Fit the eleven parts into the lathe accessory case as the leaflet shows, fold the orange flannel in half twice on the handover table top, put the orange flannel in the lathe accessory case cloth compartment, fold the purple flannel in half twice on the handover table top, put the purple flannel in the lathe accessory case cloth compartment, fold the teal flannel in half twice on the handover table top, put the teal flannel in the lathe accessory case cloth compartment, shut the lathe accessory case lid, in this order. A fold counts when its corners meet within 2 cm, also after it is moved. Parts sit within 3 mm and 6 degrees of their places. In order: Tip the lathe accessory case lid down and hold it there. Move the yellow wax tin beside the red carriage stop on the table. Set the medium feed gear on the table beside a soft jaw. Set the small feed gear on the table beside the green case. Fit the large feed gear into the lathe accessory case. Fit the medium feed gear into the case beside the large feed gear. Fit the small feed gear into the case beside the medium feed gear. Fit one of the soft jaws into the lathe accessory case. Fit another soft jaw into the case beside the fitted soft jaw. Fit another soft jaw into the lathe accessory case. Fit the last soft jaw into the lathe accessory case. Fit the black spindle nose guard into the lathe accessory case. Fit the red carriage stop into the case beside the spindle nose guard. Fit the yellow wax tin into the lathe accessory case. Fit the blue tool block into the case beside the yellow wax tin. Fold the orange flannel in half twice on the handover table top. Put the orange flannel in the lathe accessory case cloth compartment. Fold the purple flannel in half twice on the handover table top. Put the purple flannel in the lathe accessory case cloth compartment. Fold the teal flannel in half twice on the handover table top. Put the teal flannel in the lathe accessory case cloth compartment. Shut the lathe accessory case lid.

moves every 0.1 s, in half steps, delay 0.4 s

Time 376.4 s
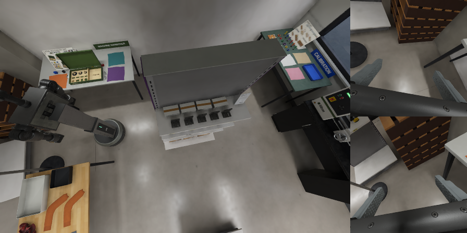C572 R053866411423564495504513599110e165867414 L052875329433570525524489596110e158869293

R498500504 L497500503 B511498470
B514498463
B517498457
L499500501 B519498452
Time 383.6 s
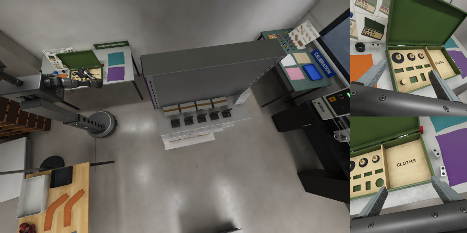C572 R197879527487580559598503518092e263837465 L089869523536552578593479471090e081867418

R595528467488506490500 L526488514514524492500e465492518
R593530466489506491497 L528488512514524492497e465492518
R595530464489508491500 L528486510513522493500e468490521
R596528463488508490497 L526486511513524493497e468488524
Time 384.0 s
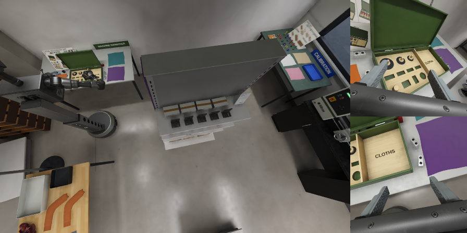C572 R217885519495585553599497513085e276828454 L095867526550543575586478454083e073867420

R595528464488508490500 L526488511512524492500e472488529
R593528466489506491497 L525488512512524492496e470486530
R593528466488506492500 L526488511513522493500e473484530
R596528463486508491497 L525488512513522493497e472480534
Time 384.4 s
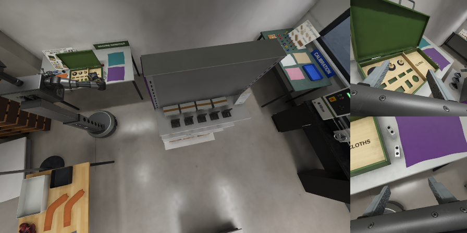C572 R237891513504589546599492508079e286818446 L100864528564533569576480439077e066865424

R595528461488508490500 L526488511513522493500e476480539
R594528463489508491497 L522488509510520493500e476480536
R595528464489508491500 L513492505507512496500
R585524468489506491500
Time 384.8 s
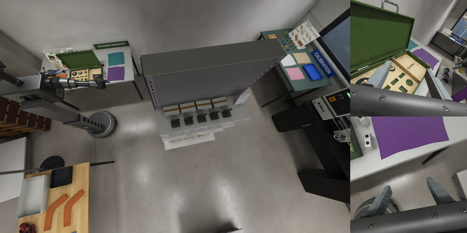C572 R256897505511592537599486505073e292806442 L106862531576524560564482425070e060862430

R549514479
R517504492
hold
hold
